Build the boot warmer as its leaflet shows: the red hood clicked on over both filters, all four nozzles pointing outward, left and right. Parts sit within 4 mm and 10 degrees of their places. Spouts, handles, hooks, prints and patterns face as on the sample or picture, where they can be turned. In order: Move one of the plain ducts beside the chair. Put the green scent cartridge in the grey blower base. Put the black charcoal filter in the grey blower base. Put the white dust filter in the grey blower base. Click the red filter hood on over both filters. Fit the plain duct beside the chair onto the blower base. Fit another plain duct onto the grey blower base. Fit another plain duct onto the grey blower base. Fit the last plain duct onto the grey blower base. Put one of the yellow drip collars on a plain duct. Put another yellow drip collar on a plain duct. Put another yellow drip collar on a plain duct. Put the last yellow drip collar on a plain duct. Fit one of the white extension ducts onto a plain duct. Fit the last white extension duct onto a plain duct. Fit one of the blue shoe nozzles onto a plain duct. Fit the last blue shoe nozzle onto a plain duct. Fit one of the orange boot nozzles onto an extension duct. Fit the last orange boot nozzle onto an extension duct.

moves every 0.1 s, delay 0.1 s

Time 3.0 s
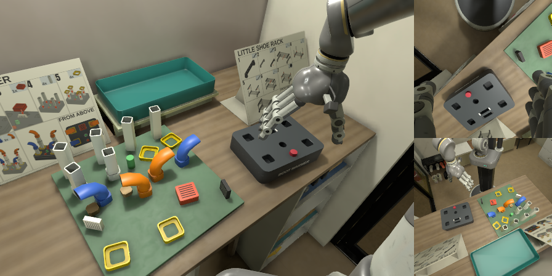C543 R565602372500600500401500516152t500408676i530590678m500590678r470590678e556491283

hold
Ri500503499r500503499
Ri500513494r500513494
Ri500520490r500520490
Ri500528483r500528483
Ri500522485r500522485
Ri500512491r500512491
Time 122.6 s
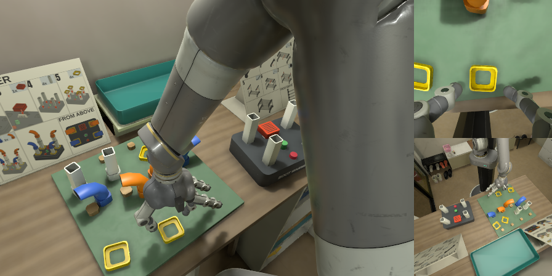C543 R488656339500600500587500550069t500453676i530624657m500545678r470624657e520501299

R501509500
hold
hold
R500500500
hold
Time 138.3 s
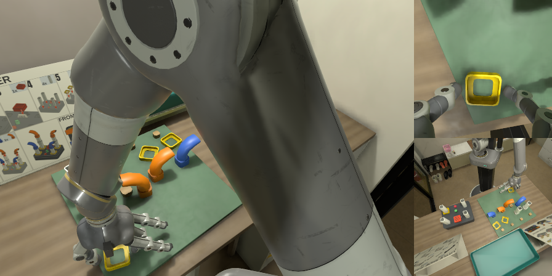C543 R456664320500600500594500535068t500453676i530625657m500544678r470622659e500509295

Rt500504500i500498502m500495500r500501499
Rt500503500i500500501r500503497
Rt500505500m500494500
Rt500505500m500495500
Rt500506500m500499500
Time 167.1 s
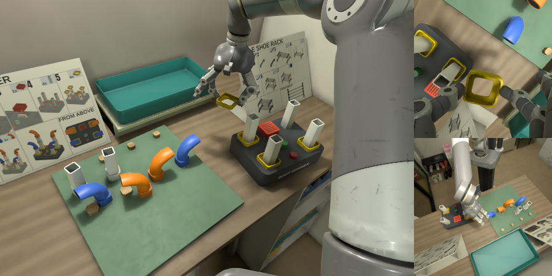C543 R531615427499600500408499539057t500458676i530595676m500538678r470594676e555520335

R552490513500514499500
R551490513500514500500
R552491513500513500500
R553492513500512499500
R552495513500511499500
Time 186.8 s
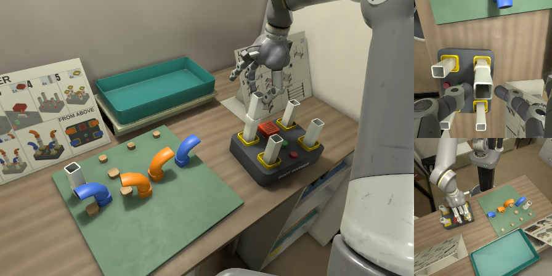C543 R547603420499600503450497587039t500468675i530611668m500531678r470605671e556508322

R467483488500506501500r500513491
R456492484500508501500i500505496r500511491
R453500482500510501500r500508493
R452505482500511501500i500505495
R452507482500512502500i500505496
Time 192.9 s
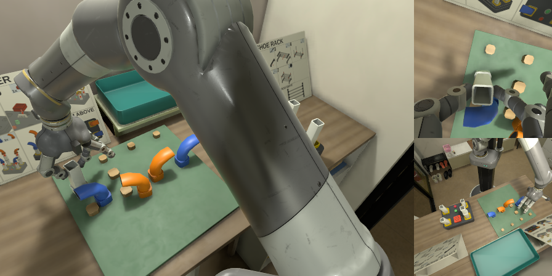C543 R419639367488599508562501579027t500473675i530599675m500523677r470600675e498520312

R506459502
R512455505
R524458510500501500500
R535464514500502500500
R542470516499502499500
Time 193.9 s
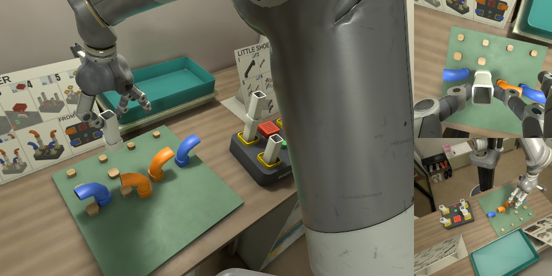C543 R451603381488599509566501575027t500473675i530598675m500523677r470599675e522502304

R548483519500503499500
R549484519500503500500
R549484519500503500500
R549484519500504499500
R548485519500504499500
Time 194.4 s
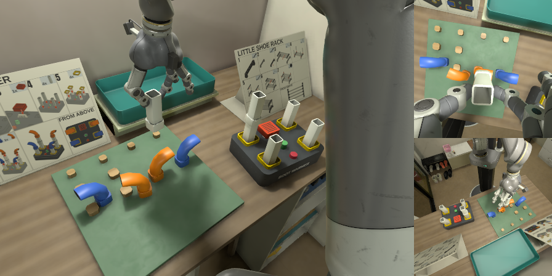C543 R481593394490599510571500570027t500473675i530598675m500523677r470599675e532498302

R548485519499503500500
R550485520499504500500
R550485520500504500500
R549485519500503499500
R548485518500504499500
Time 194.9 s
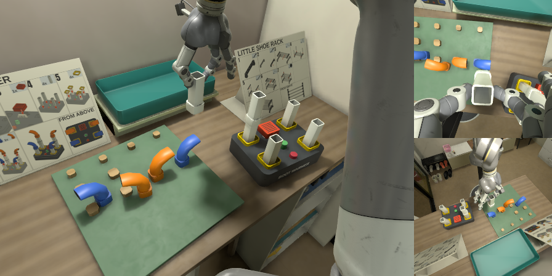C543 R508585405490599510576501565027t500473675i530598675m500523677r470599675e539498305

R548485519500504500500
R549485520500504500500
R549485520500503500500
R549486519500503499500
R550486519500504499500
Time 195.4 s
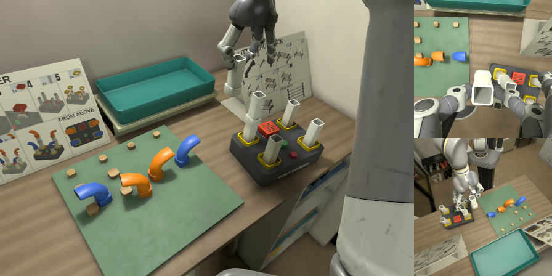C543 R532577416491599510580501560027t500473675i530598675m500523677r470599675e546501311

R549487519500504500500
R549489519501503500500
R550490520501503500500
R550491520500503500500
R551494520500503500500
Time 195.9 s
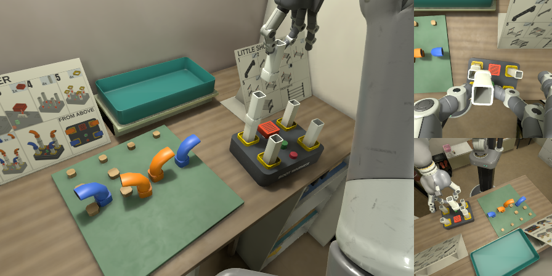C543 R559570428491599511583501555027t500473675i530598675m500523677r470599675e554509324

R551499520500503500500
R549505519501503500500
R543518517
R535530514500501500500
R520542509
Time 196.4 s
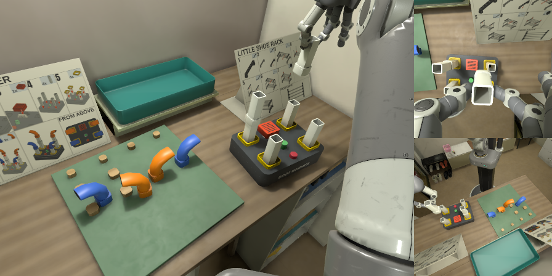C543 R586577439491599511586502551027t500473675i530598675m500523677r470599675e566525338

R506548503
R499544499
R498537499
R500530500e502498497
R500523500
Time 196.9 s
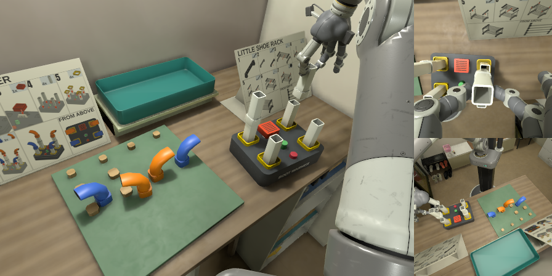C543 R588598440492599511586502551027t500473675i530598675m500523677r470598675e567525338

R500511499
R499503500
hold
hold
hold
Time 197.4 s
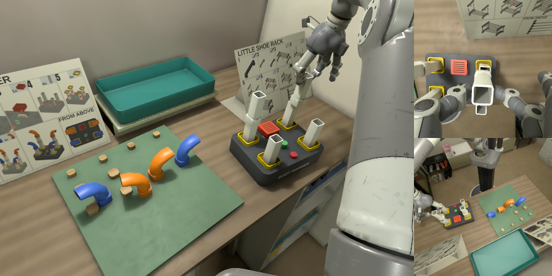C543 R588603440492599512586501551027t500473675i530598675m500523677r470598675e567525338

R499500502
R499500504
R499501505
R500501505
R500502505501500499500
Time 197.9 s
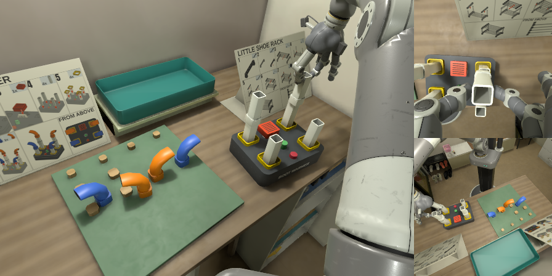C543 R588603443492599512586501551027t500473675i530598675m500523677r470598675e567527339

R500502505
R499503503
R500504501
R500505500
R500505499
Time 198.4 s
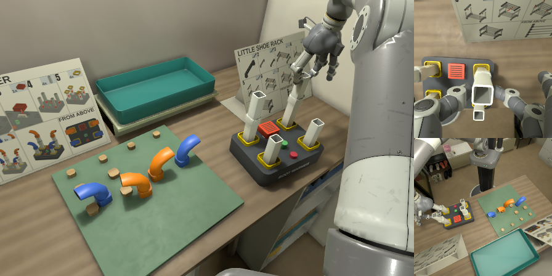C543 R587605444493599512586500551027t500473675i530598675m500523677r470598675e567528340

R500505499
R500506500
R500507500
R500507498
R500507498
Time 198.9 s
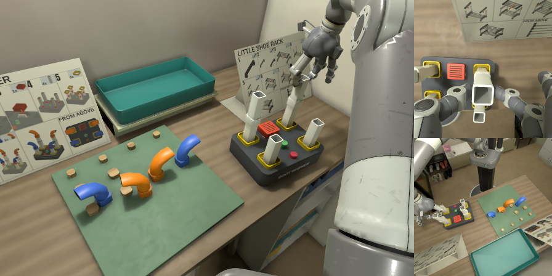C543 R587607443492599513586500551027t500473675i530598675m500523677r470598675e567528340

R500508498
R500508498
R499508498
R500509499
R500509500
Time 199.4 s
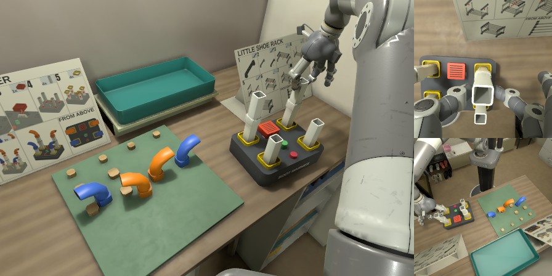C543 R587610442493599513586500551027t500473675i530598675m500523677r470598675e567527339

R500509500
R500509499
hold
R500507500
hold
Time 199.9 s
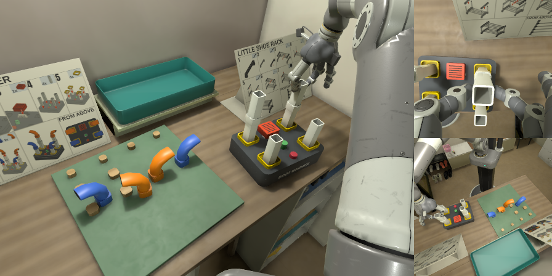C543 R587611442493599513586500551027t500474675i530598675m500524677r470598675e567527339

hold
hold
hold
hold
hold
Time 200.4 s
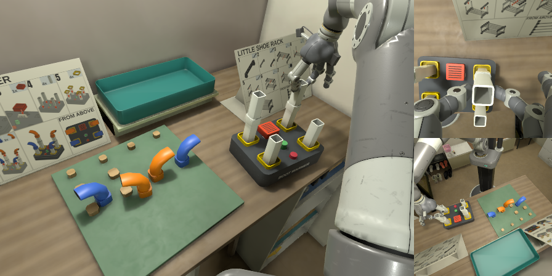C543 R587611442493599513586500551027t500474675i530598675m500524677r470598675e567527339

hold
hold
hold
hold
hold
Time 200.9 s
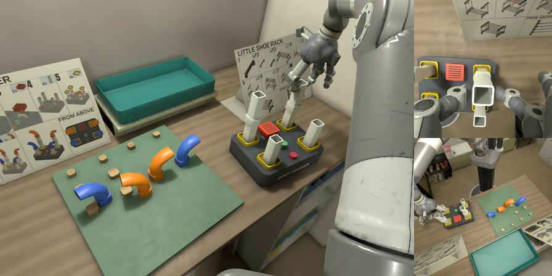C543 R587611442493599513586500551027t500474675i530598675m500524677r470598675e567527339

hold
hold
hold
hold
hold
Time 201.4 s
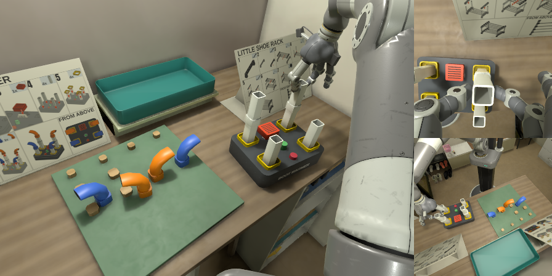C543 R587611442493599513586500551027t500474675i530598675m500524677r470598675e567527339

hold
hold
hold
hold
hold
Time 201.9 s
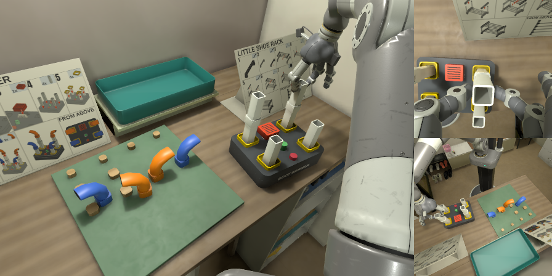C543 R587611442492599513586500551027t500474675i530598675m500524677r470598675e567527339

R500503500
R500501501500500500500
R500500501
hold
hold
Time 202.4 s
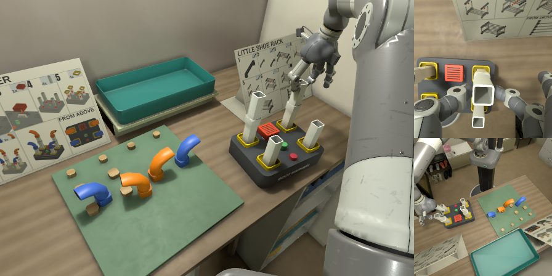C543 R587611442492599513586500551027t500474675i530598675m500524677r470598675e567527339

hold
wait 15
Rt500509498i500499500m500486496r500499500
R499500500t500501500i500499500m500497500r500499500
Rt500499500i500501500m500501500r500501500
R500499500t500498500i500501500m500502500r500501500
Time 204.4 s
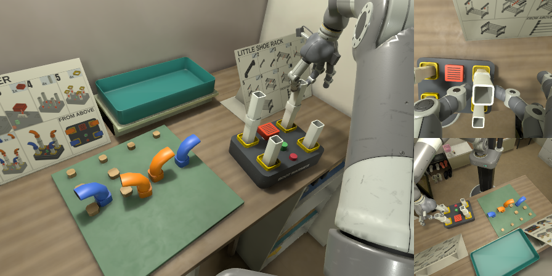C543 R587611442492599513586500551029t500472675i530597675m500525678r470598675e567527339

R500493500t500497499m500503499
R500485500t500494500i500504497m500506500r500504498
R500475500t500491500i500514491m500508500r500514492
R500468500t500493501i500516490m500507501r500515491
R500461500i500518488r500512492
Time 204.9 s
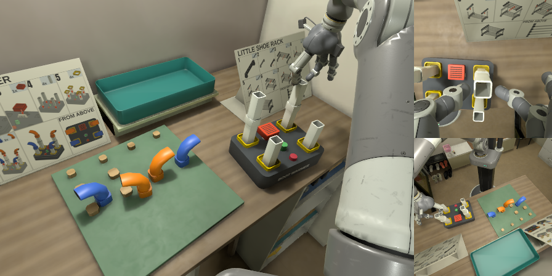C543 R587598442492599513586500551046t500464675i530611667m500534678r470612668e566525338

R496457498500501500500i500513490r500507495
R481462492499505501500i500510492r500505496
R466472487498510501500i500506495m500501500r500505496
R456486484497514501500t500499500r500506495
R454497482497516501500r500507494
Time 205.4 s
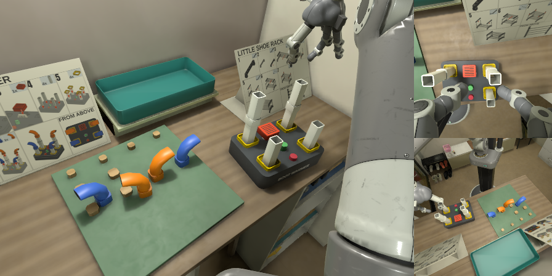C543 R574583437493599512592502538049t500463676i530624658m500535678r470619662e559517332

R456503483497517501500i500501499
R459505484497517501500
R460508485497517501500
R462509485497518501500r500501499
R463509485497518501500
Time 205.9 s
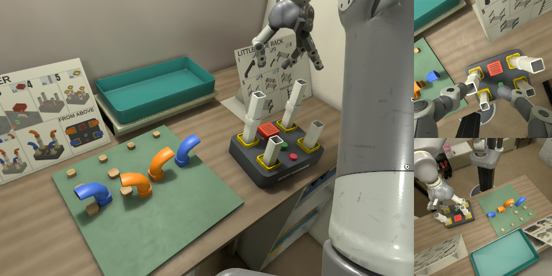C543 R551587427495599509600504505050t500462676i530624657m500535678r470624658e547509323

R464509486497517501500
R464510486497517500500
R464510486497518500500r500502498
R464511486497518500500
R464512486498517500500
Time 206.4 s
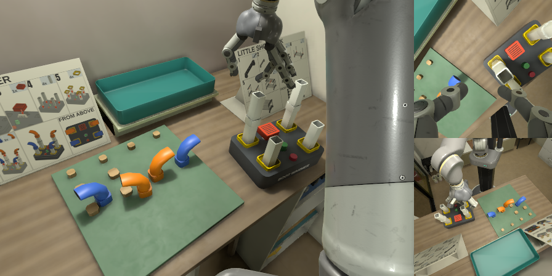C543 R531592418497600505595504471050t500462676i530625657m500535678r470623659e537506318

R463513486498517500500
R462514485498517500500
R461516484498518500500
R459519484498518500500
R458522484498516500500
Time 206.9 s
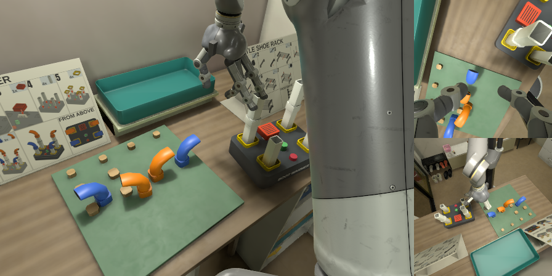C543 R510601409499600502580502440050t500462676i530625657m500535678r470623659e528506314

R459526484498515499500
R462530485499513499500
R467536487499510500500
R479541492499506500500
R490544496500503500500
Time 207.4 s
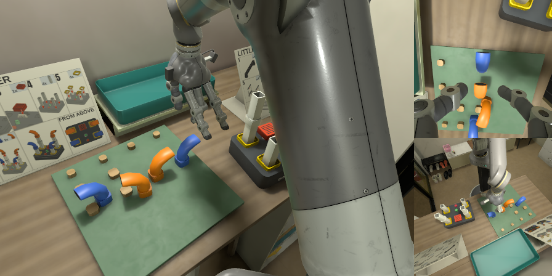C543 R492620401501600500565499424050t500462676i530625657m500535678r470623659e517510315

R497540499e496510512
R500534499
R501526499
R500519500
R500509500
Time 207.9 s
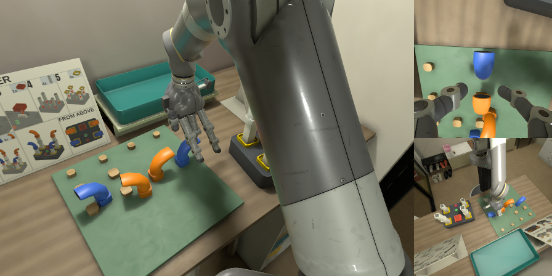C543 R491637401500600500564500424050t500462676i530625657m500535678r470623659e514515320

hold
hold
R500500500
R500501500
R500505500
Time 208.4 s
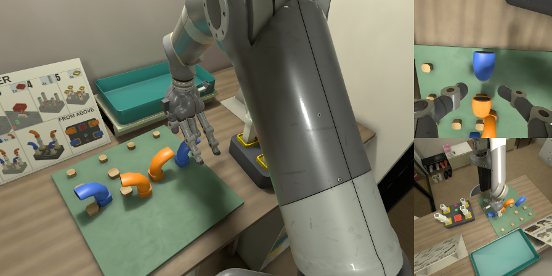C543 R491638401500600500565500424050t500462676i530625657m500535678r470623659e514516321

R501510500
R501516500
R501520500
R500524499
R500526500500500501500
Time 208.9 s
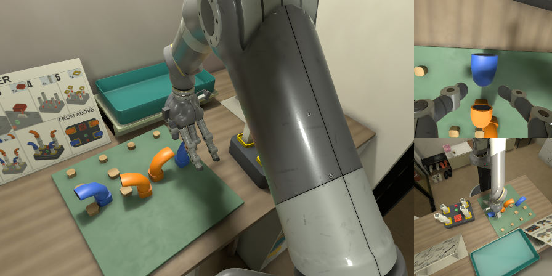C543 R491649401500600500565500424050t500462676i530625657m500535678r470623659e512519324

R500525500
R500520500500500500500
R500514499
R500510499
R501506500
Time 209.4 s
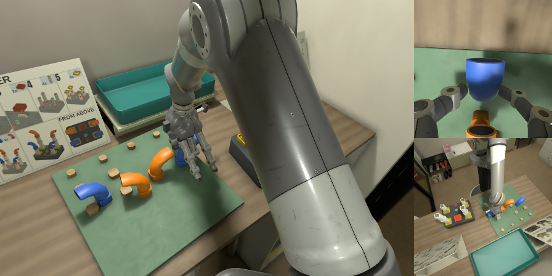C543 R491657401500600500565500424050t500462676i530625657m500535678r470623659e511524328

hold
R500499500
hold
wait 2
Rt500508500m500492500r500502498
Rt500502500m500497500
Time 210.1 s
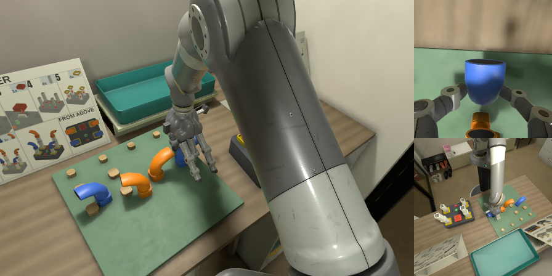C543 R491658401500600500565500424049t500462676i530625657m500535678r470623659e511525328

Rt500507499i500496503m500490498r500499500
Rt500505500i500501500m500495500r500502498
hold
Rt500500501m500501501
Rt500504499i500498502m500492498r500503497
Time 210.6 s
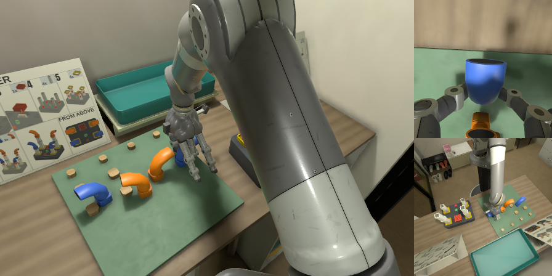C543 R491658401500600500565500424035t500469676i530625656m500528678r470621661e511524328

Rt500510497i500493506m500483494r500499501
Rt500515495i500493506m500477491r500495504
Ri500492506m500479492r500493506
Rt500516495i500492506m500478492r500492506
Ri500492506r500493505
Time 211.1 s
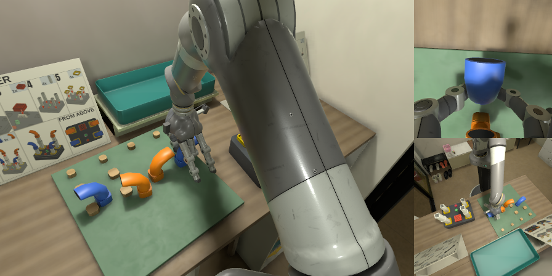C543 R491658401500600500565500424031t500470675i530617663m500525677r470615665e511525328

Ri500492505
Ri500492505r500499501
Ri500492505
R500494500i500492505r500501499
R499485500i500492505
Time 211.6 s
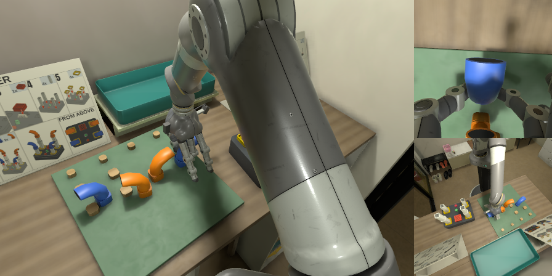C543 R491657401500600500565500424031t500471675i530605671m500525677r470608670e511524328

R499475500
R500468500r500497502
R500460500
R500452499
R501447499
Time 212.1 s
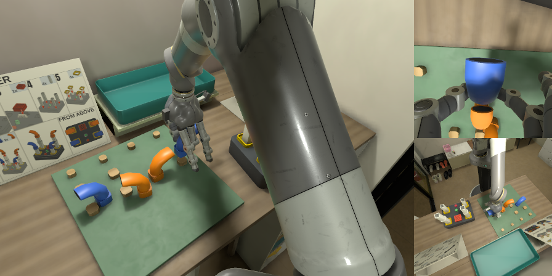C543 R491640401500600500565500424031t500471675i530598675m500525677r470605672e514515320

R502445500
R507447501
R515449502
R525453503499501500500
R534459503
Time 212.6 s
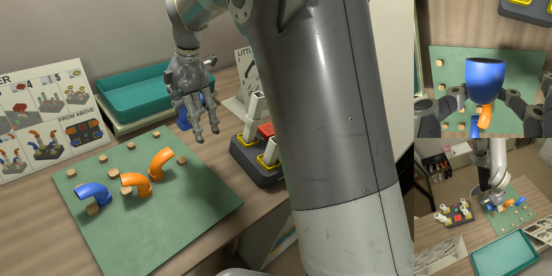C543 R495611401500600500564500424031t500471675i530598676m500525677r470604673e521506311

R541465504500502500500
R546470504
R549474504500502499500
R550478505500502499500
R550481505500502500500
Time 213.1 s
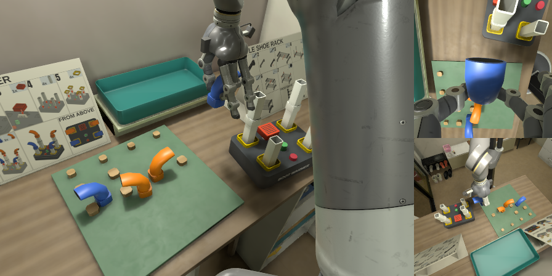C543 R519593404500600501562501421031t500471675i530598676m500525677r470604673e531501308

R552483505500502500500
R553485505501503499500
R553486504501503499500
R553487504501502500500
R554489505500502500500
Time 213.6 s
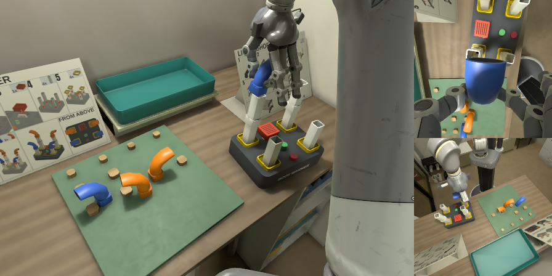C543 R548585408500600502558501419031t500471675i530598676m500525677r470604673e540501310

R554492505500503500500
R554495505501503499500
R554498504501502499500
R554503504501502500500
R550514504
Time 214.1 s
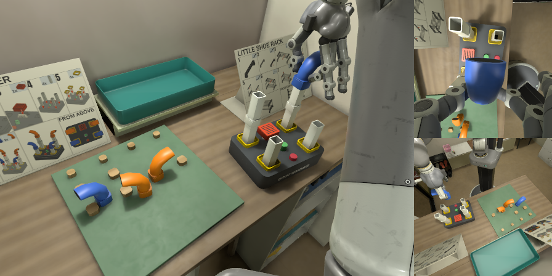C543 R578582411500600503555502416031t500471675i530598676m500525677r470604673e549504317

R541528504500501500500
R527540503500501499500
R511548501
R501548500e503506507
R498542500
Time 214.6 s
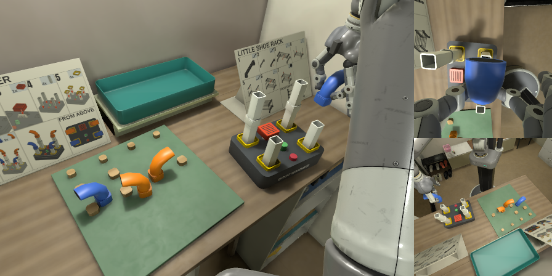C543 R594601413500600502553502415031t500471675i530598676m500525677r470604673e554510325

R499534500
R499527500
R499518499
R499507499
hold
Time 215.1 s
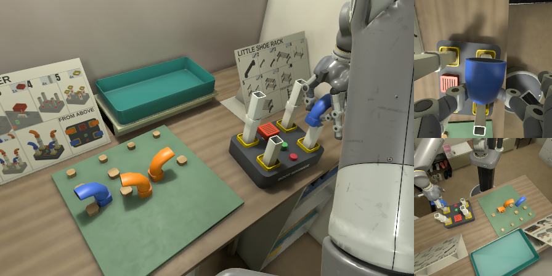C543 R594616413501600503553502415031t500471675i530598676m500525677r470604673e554513328

hold
hold
R501500501
R503500501
R505500501
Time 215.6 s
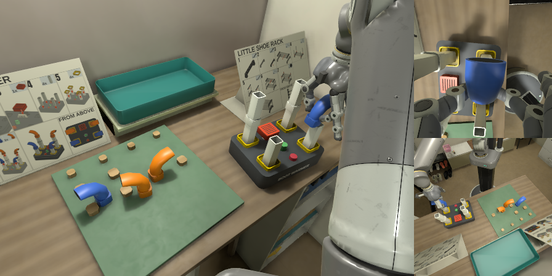C543 R594616414501600503553502415031t500471675i530598676m500525677r470604673e554513328

R506500502
R505501502
R505501502
R505500502
R506500501
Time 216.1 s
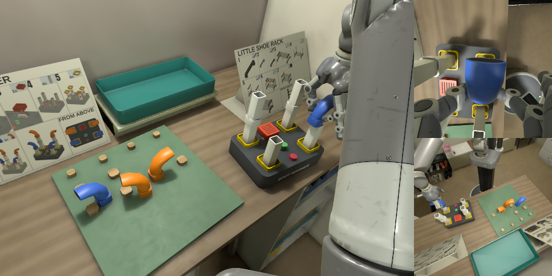C543 R597617415501600503553502415031t500471675i530598676m500525677r470604673e556514329

R506501501
R505501502
R504501502
R504502501
R503503501501501499500
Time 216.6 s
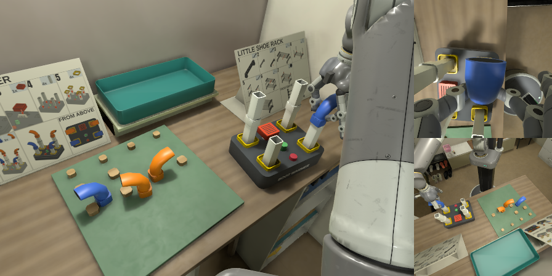C543 R600617416501600503553502415031t500471675i530598676m500525677r470604673e557516331

R501505500
R500505500500500500500
R500505500
R500506500
R499507500
